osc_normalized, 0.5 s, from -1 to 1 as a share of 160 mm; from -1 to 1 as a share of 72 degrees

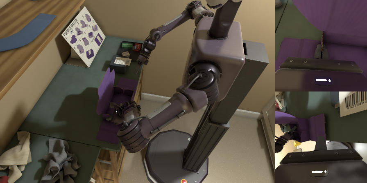R 436 -220 880, 27 63 -73, 3 -77 -64, 0. L 494 151 824, 69 0 -73, 7 -100 6, 2. Base. Camera 186 756 1823, 15 -64 -75, -96 -27 4

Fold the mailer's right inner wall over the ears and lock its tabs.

[0.013, 0.130, -0.212, 0.068, -0.013, -0.015, 1.00, 0.002, 0.006, 0.000, -0.031, 0.000, 0.000, 1.00, 0.000, 0.000, 0.000]
